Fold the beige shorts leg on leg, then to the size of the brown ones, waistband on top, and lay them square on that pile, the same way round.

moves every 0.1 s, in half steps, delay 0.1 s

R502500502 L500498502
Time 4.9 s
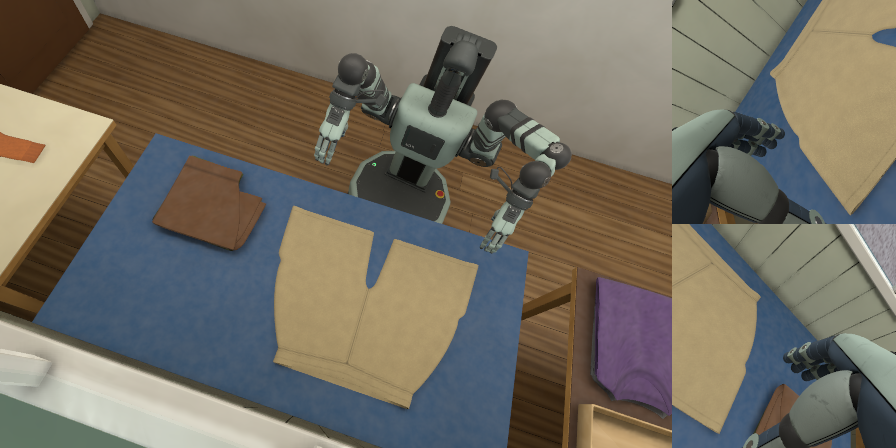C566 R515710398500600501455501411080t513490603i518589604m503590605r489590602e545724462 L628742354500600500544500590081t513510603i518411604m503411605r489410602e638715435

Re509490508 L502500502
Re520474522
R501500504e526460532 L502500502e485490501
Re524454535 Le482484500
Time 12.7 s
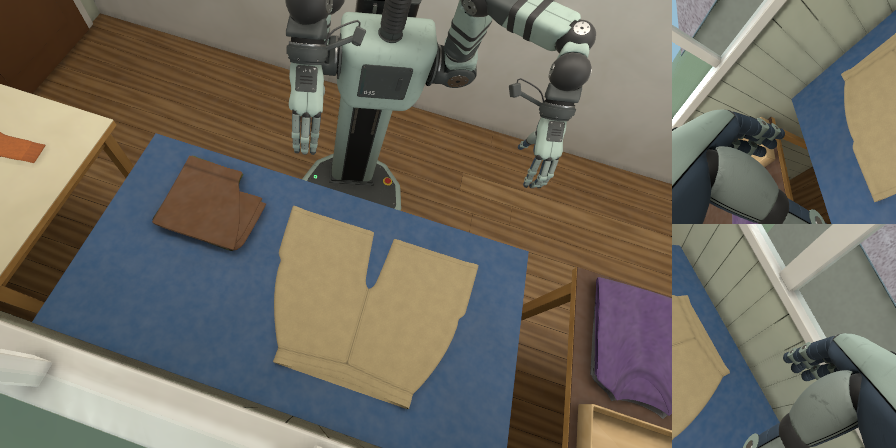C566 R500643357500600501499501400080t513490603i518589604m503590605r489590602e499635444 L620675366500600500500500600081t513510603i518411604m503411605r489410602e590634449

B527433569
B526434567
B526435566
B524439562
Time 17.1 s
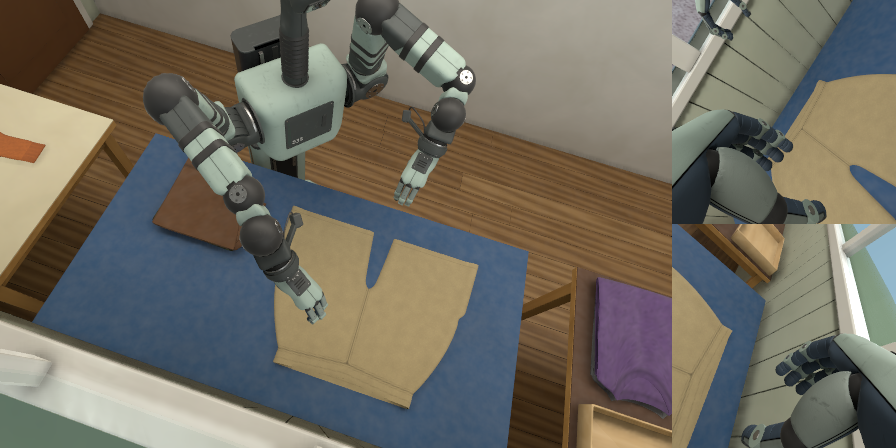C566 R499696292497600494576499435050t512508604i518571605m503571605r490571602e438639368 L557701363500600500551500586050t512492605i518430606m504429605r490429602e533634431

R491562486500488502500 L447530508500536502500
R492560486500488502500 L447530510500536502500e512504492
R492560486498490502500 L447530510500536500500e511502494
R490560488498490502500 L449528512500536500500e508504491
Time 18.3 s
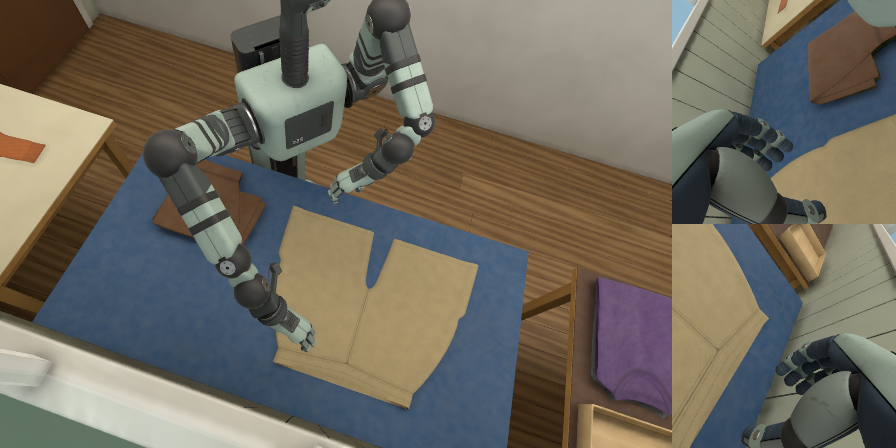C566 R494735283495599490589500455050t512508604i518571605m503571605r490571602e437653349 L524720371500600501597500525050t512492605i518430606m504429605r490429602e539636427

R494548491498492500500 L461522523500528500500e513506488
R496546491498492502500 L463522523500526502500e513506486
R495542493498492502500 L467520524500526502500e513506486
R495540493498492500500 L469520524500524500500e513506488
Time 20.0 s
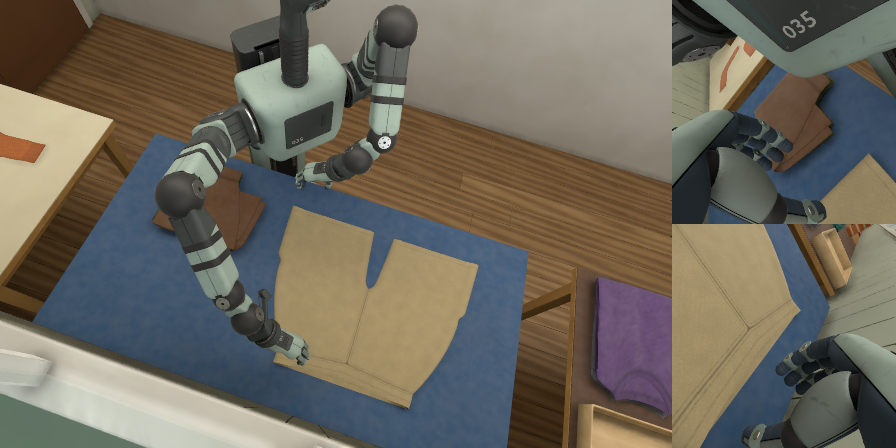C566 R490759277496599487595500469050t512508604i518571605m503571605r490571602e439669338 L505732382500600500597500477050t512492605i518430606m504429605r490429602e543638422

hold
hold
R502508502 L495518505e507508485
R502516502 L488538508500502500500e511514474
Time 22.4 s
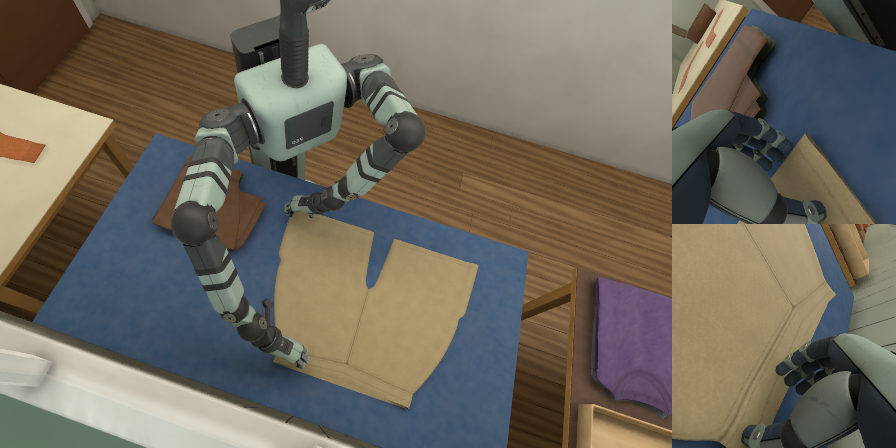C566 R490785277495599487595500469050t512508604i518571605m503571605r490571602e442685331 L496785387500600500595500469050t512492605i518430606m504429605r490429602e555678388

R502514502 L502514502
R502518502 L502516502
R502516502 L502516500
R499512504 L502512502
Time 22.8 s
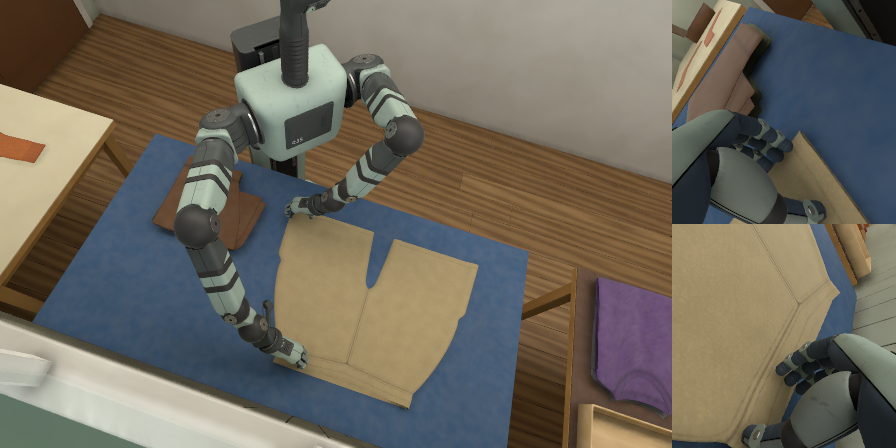C566 R490788277495599487595500469050t512508604i518571605m503571605r490571602e443687330 L496788387500600500595500469050t512492605i518430606m504429605r490429602e555680388

R499506504 L502506502
R499504504 L502504502
R500506502 Li500499499
R500506502500500500500 L502504502
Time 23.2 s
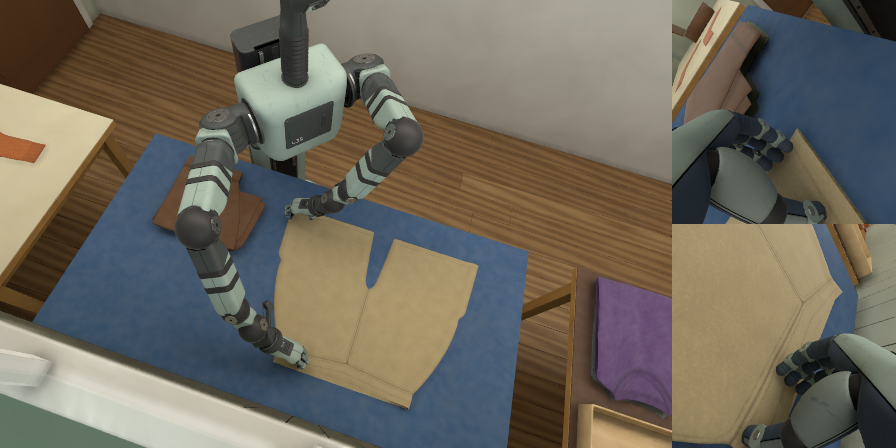C566 R490789277496599487595500469050t512508604i517571605m503571605r490571602e443689330 L496789387500600500595500469050t512492605i518430606m503430605r490429602e554682387

Lt501500500
Ri500500501 Lm500499500
hold
hold
Rt501501500
Ri501500500
Ri501501500 Lt501499500
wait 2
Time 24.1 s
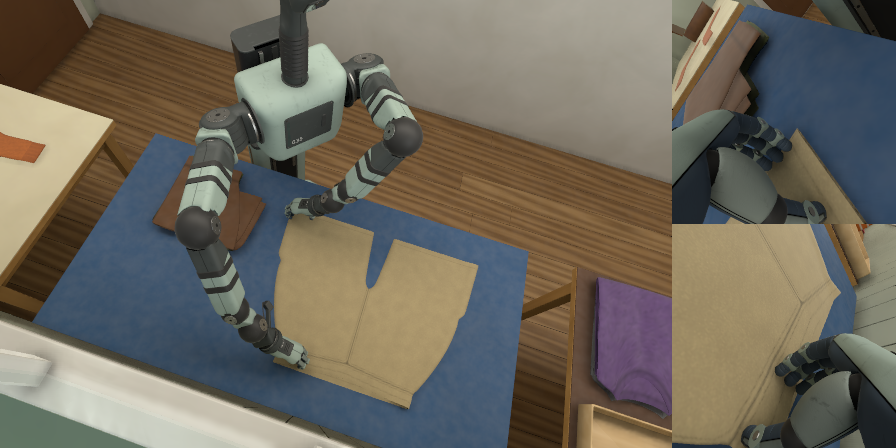C566 R490789277496599486595499469050t513508604i518570606m503570605r490571602e443690330 L496789387500600500595500469051t512492604i518429605m503430605r490429602e554682387

Rt500504500i500497500m500496500r500497500 L502504502t501496500i500505500m500503500r500503500
Rt500505500i500496500m500495500r500495500 Lt500495500i500506500m500505500r500505500
Rt500505500i500495500m500495500r500495500 Lr500505500
Rt500505500i500495500m500495500r500495500 Lt500495500i500505500m500505500r500505500
Rt500505500i500495500m500495500r500495500 Lt501495500i500504500m500504500r500505500
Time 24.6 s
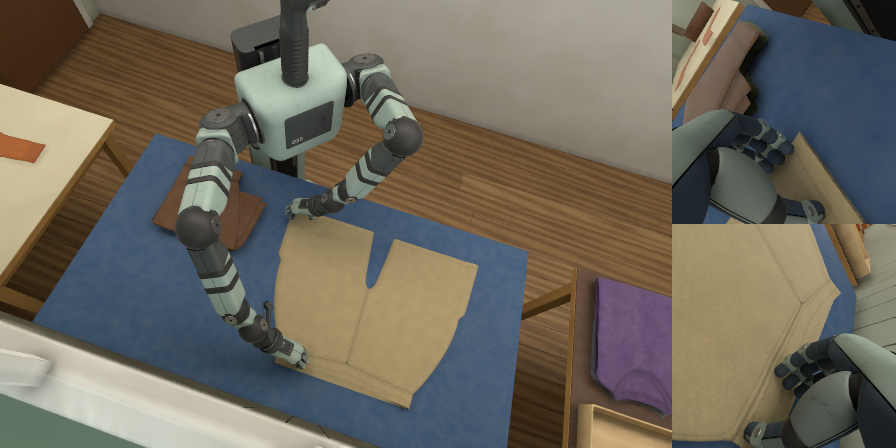C566 R490789277496599486595499469043t512511604i518568606m503566605r490566602e443690330 L496789387500600500595500469045t512491604i518434605m503434605r490434602e554682387

Rm500495500r500495500 Lt501495500i500505500m500505500r500505500
Rt500504500i500495500m500495500r500495500 Lt501495500m500504500r500505500
Rt500504500i500495500m500495500r500495500 Lt501494500i500504500m500504500r500505500
Rt500505500i500495500m500495500r500495500 Li500504500m500504500r500505500
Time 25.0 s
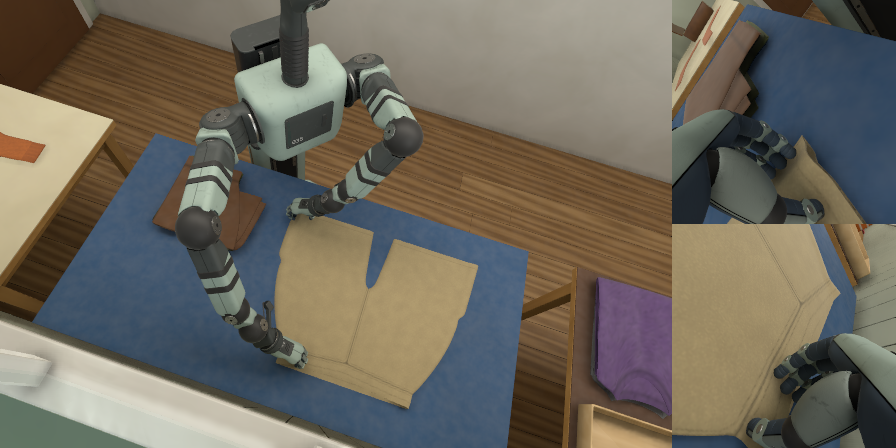C566 R490789277497599486595499469036t512514604i518567606m504560605r490560602e443690330 L496789387500600500595500469039t512490604i518439605m503439605r490440602e554682387

Ri500495500m500495500r500495500 L502502502t501494500m500504500r500505500
Rt500505500i500494500m500495500r500495500 Lt501494500i500504500m500504500r500505500
Rt500505500i500494500m500494500r500495500 Lt501494500i500504500m500504500r500505500
Rt500505500i500493500m500494500r500495500 L500504502t501494500m500504500r500505500
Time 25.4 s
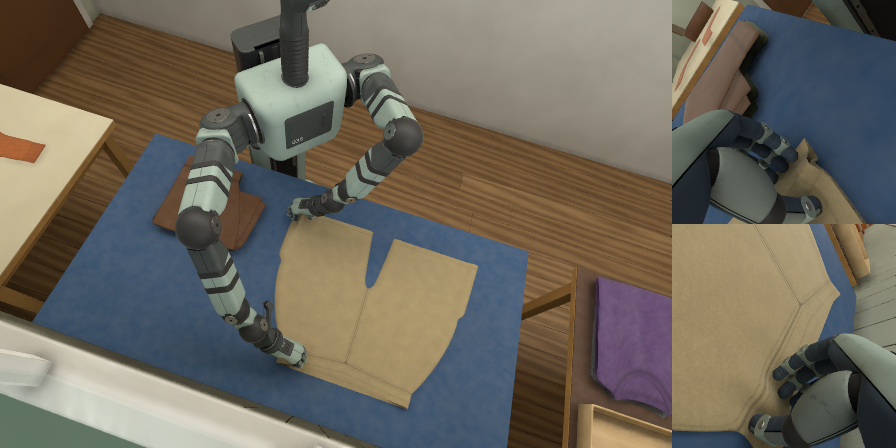C566 R490789277497599486595499469029t512518605i518564606m503554606r490554602e443689330 L496789387500600500595500469032t512487604i517443605m503443605r490446602e554682387

R495506503t500506500i500493500m500494500r500495500 Lt501494500i500504500m500504500r500505500
Rt500506499i500493499m500494499r500495500 Lt501493500i500504500m500504500r500505500
R495506503t500506499i500492499m500493499r500495500 Lt501493500m500504500r500505500
Rt500506499i500492499m500494499r500494500 Lt501492500i500504500m500504500r500505500
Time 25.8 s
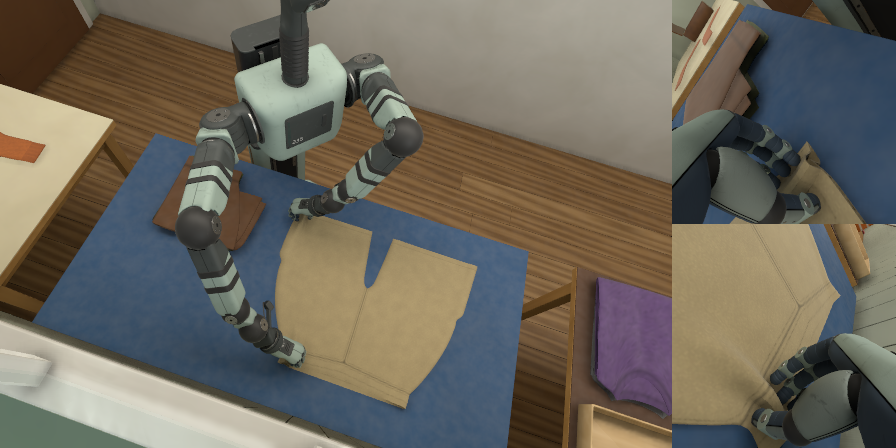C566 R490789277497599486595499469018t513523605i517559606m503548606r490548602e443689330 L496789387500600500595500469025t512485605i517448605m503448605r490452602e554682387

Rt500505500m500494500r500494500 L501504504i500504500m500504500r500506500
Ri500494500m500494500r500494500 Lt501492499i500504500m500504500r500506500
R495506503t500505500i500494500m500494500r500494500 Lt501491499i500504500m500505500r500506500
R495508503t500506500i500494500 Li500504500m500505500
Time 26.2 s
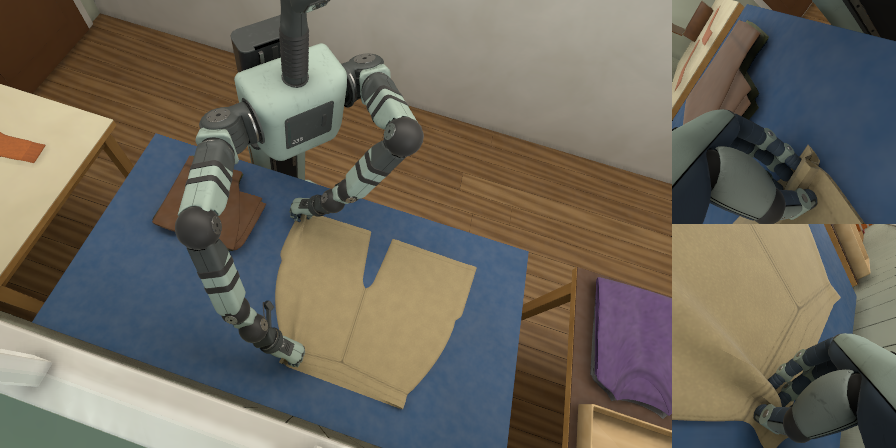C566 R490789277496599486595499469010t513525605i517553606m503543606r490541603e443689330 L496789387500600499595499469016t511481605i517452605m503452605r489458603e554681387

R495508503t500507500i500492500 Lt502497500i500505500m500505500
Rt500504499i500494499 Li500505500m500505500r500502499
R495508503t501520493i500487495m501492496 Li500505500m500505500
Rt504535483i499479490m502488493 L502504502i500506499m500506500
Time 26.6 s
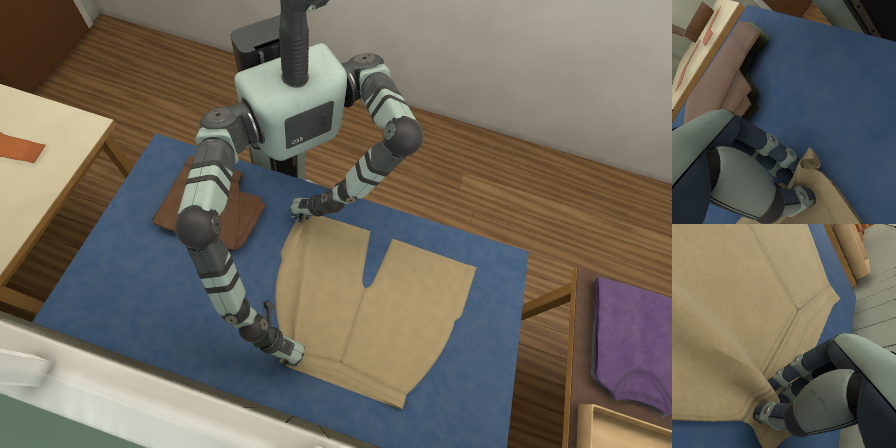C566 R490789277497599486595499469007t513526606i518550607m503541607r490538603e443689330 L496789387500600499595500469011t511480605i518457606m503457606r489461603e554682387

R495506503t506543474i498475487m502484490 Lt502487497i500505498m500503498
Ri498478488 Lt504470490i499513494m501506496
Rm503486491 Lt507457480i497519489m501511493
Lt508458477i498519488m501512493
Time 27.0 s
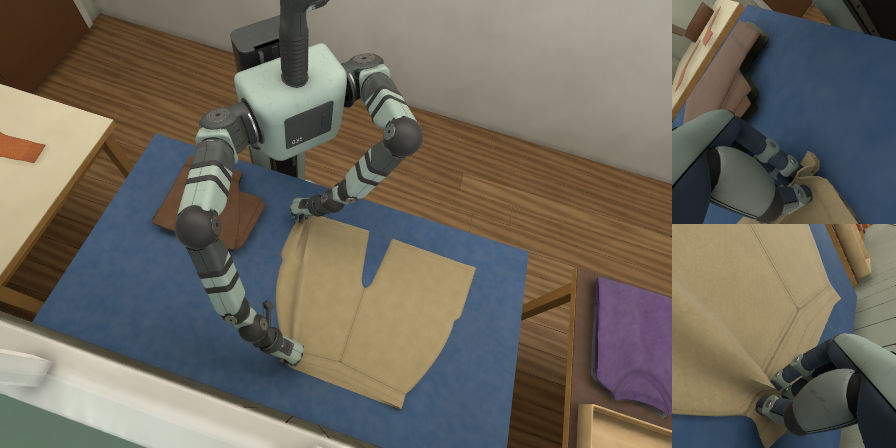C566 R490789277496599486595499469000t515531604i518545605m503540606r490538603e443689330 L496789387500600500595500469002t509475604i516463603m504460605r489462602e554682387

Li499520488
Lt509460477m501513493
Li497521487
Lt509459477i497522486
Lm502513492
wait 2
R499498504 L502486500
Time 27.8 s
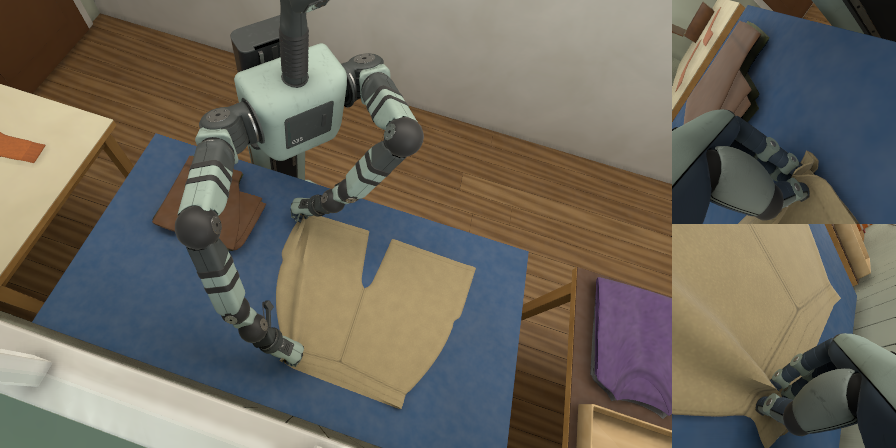C566 R490789277496599486595499469000t515531604i518545605m503540606r490538603e443689330 L496789387500600500595500469000t509473604i518462604m503461605r489461602e554682387

R500488502502498502500 L504468501502498500500
R502478502502496502500 L506452501t509459476
R506470503500496502500 L510446500500496500500
R507464504500496500500 L513440498500496500500
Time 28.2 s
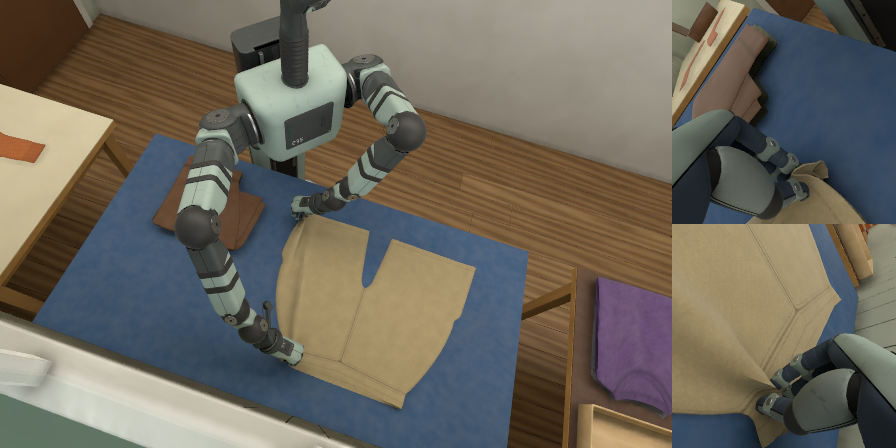C566 R490787277495599487596501470000t515531604i518546605m503540606r490538603e443687330 L497783386500600501596500470000t509473604i518462604m503460605r489461603e556677389

R508462502500494500500 L517438497500496500500
R511464498500494502500 L519438496500496500500
R513464498500494502500 L524436494500494500500
R515464499500496500500 L528436493500494500500
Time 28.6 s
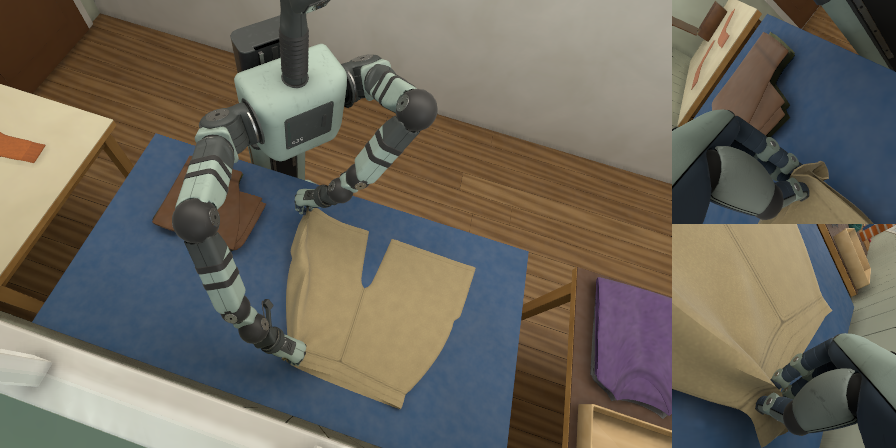C566 R492780277495599487597501474000t516532604i518546605m503540606r490538603e444683331 L500770385500600500596500473000t509473604i518462604m503460605r489461603e560666396

R516464499500494500500 L532436492500494500500
R521464498500494502500 L534438490500494500500
R521466496500494502500 L537442489500494500500
R521470496500494500500 L539446489
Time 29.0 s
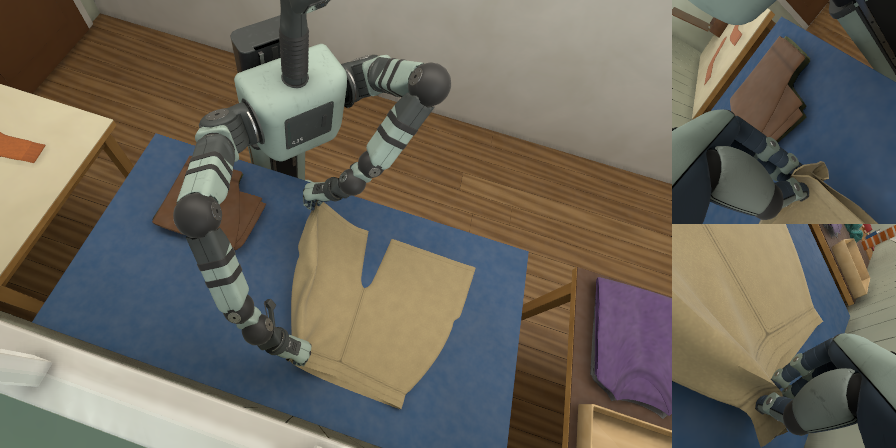C566 R495773276495599487598502478000t516532604i518546605m503539606r490538603e446679333 L506757383500600500598500478000t509473604i518462604m503460605r489461603e565656406

R521472498500496500500t503538476 L539452489500496500500
R521474498500496500500 L537456489500494498500m502514492
R519476498500496502500 L537462489
R517480497500496502500 L534468490500496500500
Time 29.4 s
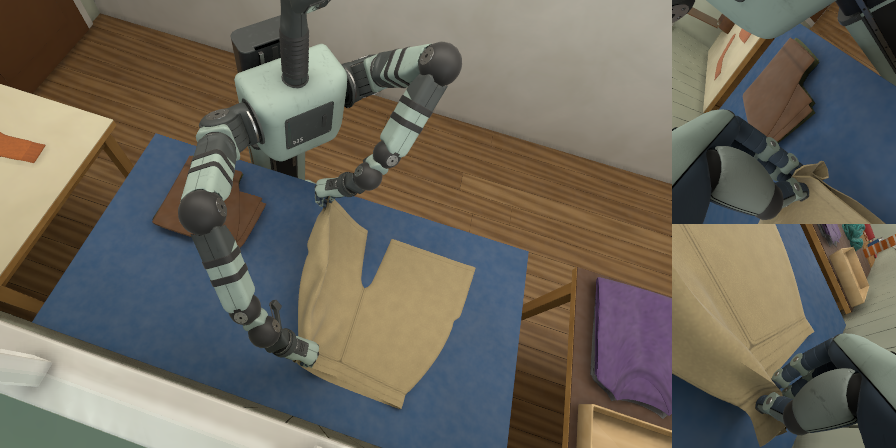C566 R500767275496599487598502482000t516532604i518546605m503539606r490538603e448677333 L514746380500600500598500482000t509473604i518462604m503460606r489461603e570651415

R517484497500496500500 L530474492
R510492500 L517484495500498500500
hold
hold
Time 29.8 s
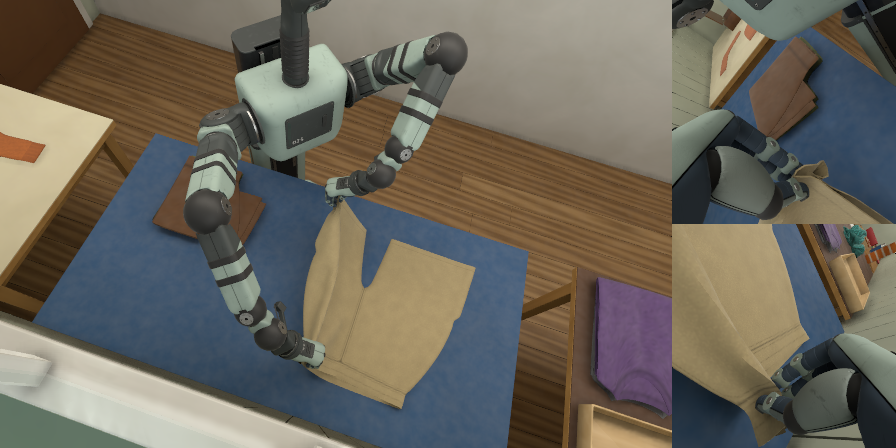C566 R503764273495599487599503484000t516532604i518546605m503539606r490538603e450677333 L520741377500600500599500484000t509473604i518462604m503460606r489461603e573649419

hold
hold
hold
L501500506
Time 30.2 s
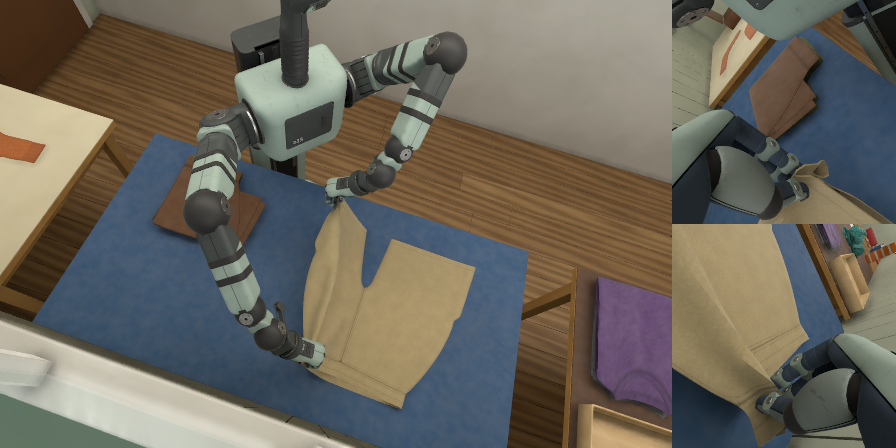C566 R503764273496599487599502484000t516532604i518546605m503539606r490538603e450677333 L520741377500600501599500484000t509473604i518462604m503460606r489461603e573649419

hold
hold
L501498504
hold
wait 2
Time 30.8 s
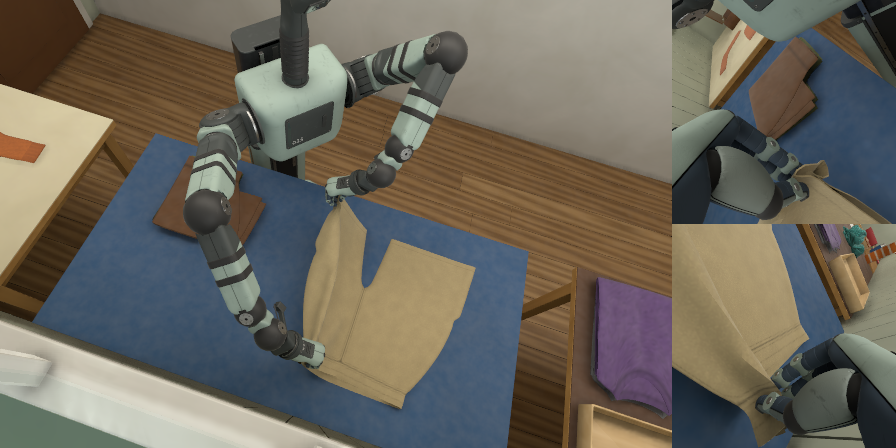C566 R503764273496599487599502484000t516532604i518546605m503539606r490538603e450677333 L520741378500600501599500484000t509473604i518462604m503460606r489461603e573649420

hold
B501501499
B503506497
B507513493
B513522488
B518530483
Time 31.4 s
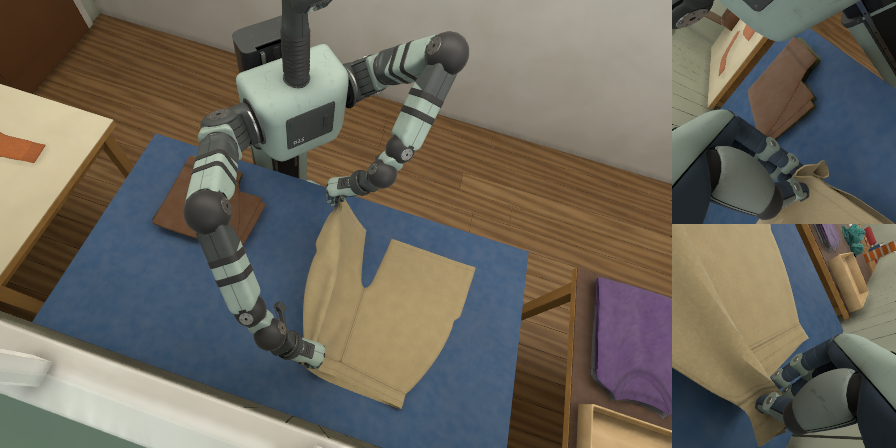C566 R503764273496599487599502483000t516532604i518546605m503539606r490538603e452677334 L522741378500600501599500483000t509473604i518462604m503460606r489461603e575649419

B523538478
B526544475
B530550472
B532553470
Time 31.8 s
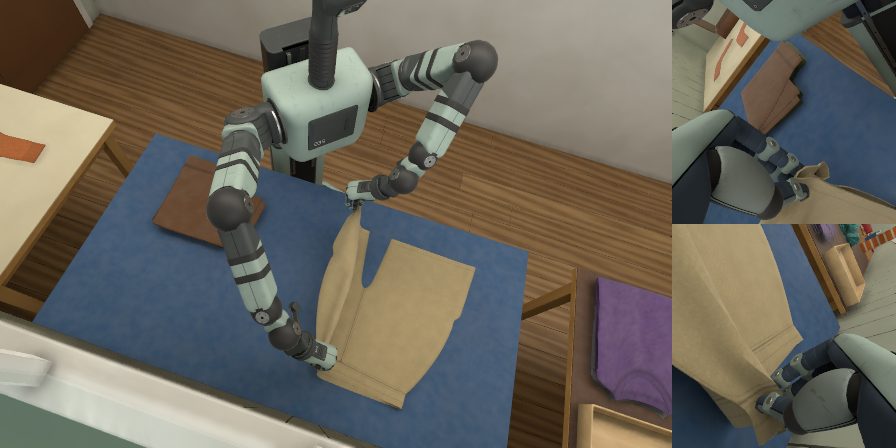C566 R512764272495599487597502477000t516532604i518546605m503539606r490538603e463677335 L536741375500600501597500477000t509473604i518462604m503460606r489461603e592649413

B534557467
B536559466
B537560465
B537560466
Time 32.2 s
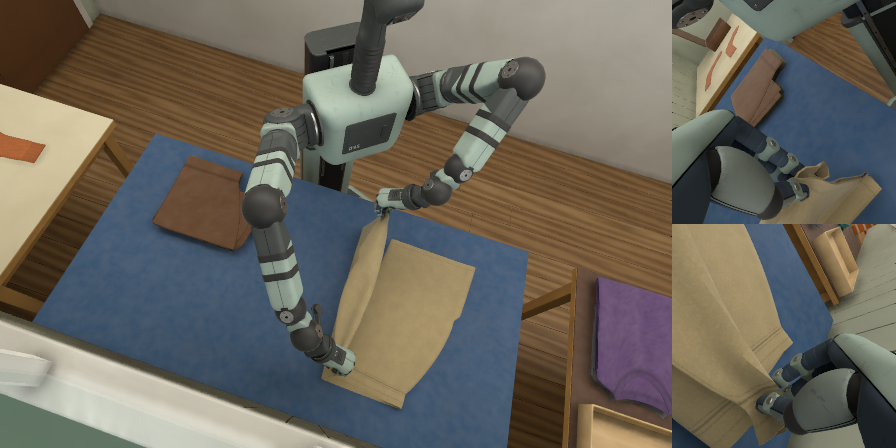C566 R523764269494599488595502468000t516532604i518546605m503539606r490538603e481677337 L557741369500600501595500468000t509473604i518462604m503460606r489461603e616649402

B535558467
B533554469
B531550471
B528546473
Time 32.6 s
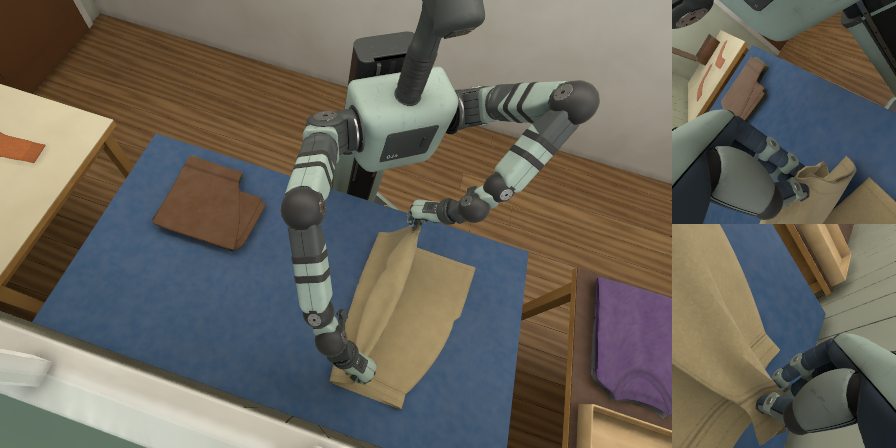C566 R535764265492599489591503459000t516532604i518546605m503539606r490538603e499677337 L579741361500600501591500459000t509473604i518462604m503460606r489461603e640649388

B523540477
B519533481
B515525486
B510517491
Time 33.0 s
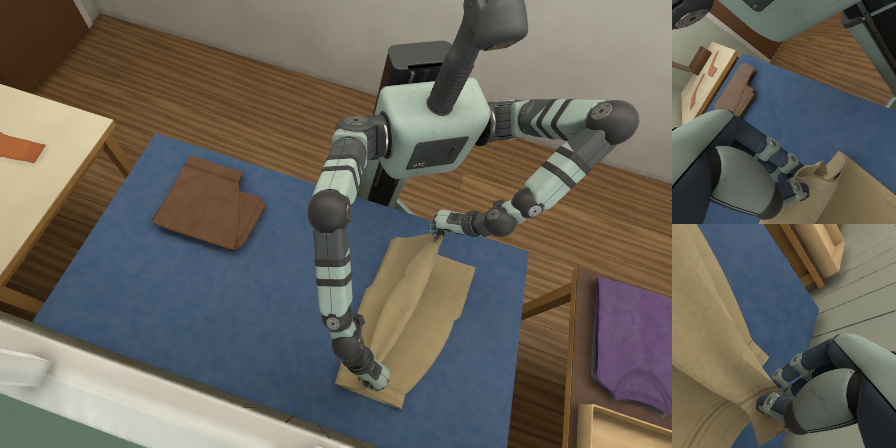C566 R542764261491599489588503453000t515532604i518546605m503539606r490538603e511677335 L593741354500600501588500452000t509473604i518462604m503460606r489461603e656649377

R495498503 B505508495
hold
hold
hold
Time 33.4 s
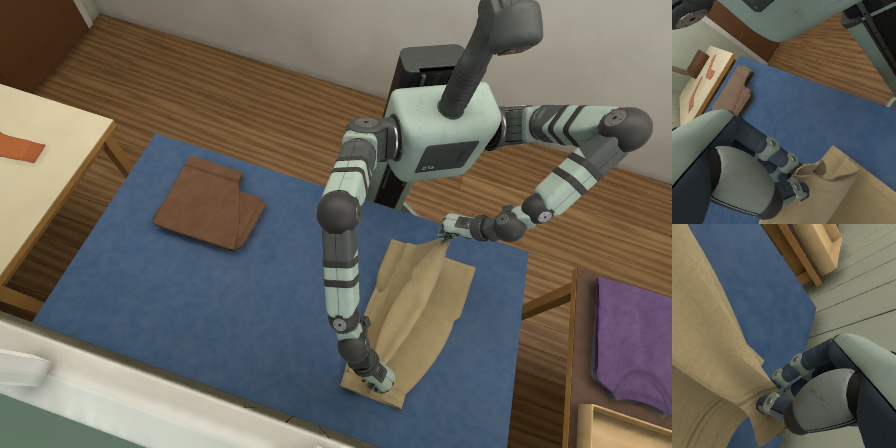C566 R544764260491599489587503451000t515532604i518546605m503539606r490538603e515677335 L597741352500600501587500451000t509473604i518462604m503460606r489461603e660649373

hold
hold
hold
hold
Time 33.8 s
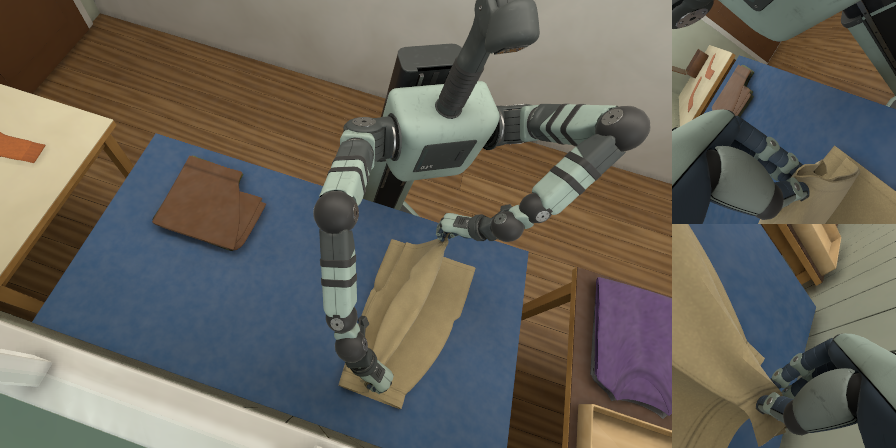C566 R544764260491599489587502451000t515532604i518546605m503539606r490538603e515677335 L596741352500600501587500451000t509473604i518462604m503460606r489461603e660649373

hold
hold
hold
hold
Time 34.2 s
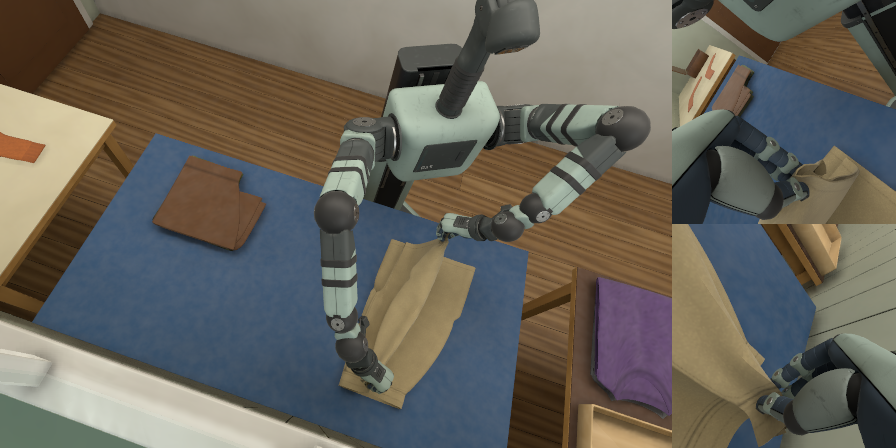C566 R544764260491599489587502451000t515532604i518546605m503539606r490538603e515677335 L596741352500600501587500451000t509473604i518462604m503460606r489461603e660649373

R495494505500498500500 L493492507500498500500
R489490506500496500500 L482486511500496500500
R484486507498494500500 L473482513498494500500
R484486507498492500500 L467480514498492500500
